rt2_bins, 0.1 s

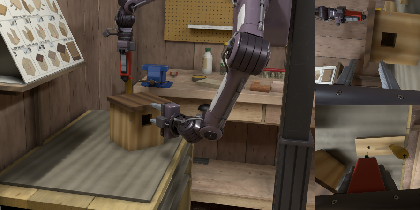R 611 -186 266, -1 1 -100, 8 -100 -1, 42. L 376 190 185, 74 -68 0, 0 0 -100, 45. Base. Camera 19 1569 595, 24 -94 -26, -97 -25 2

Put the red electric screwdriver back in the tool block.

0 129 127 123 127 128 126 181 128 128 128 128 128 128 150 128 128 128
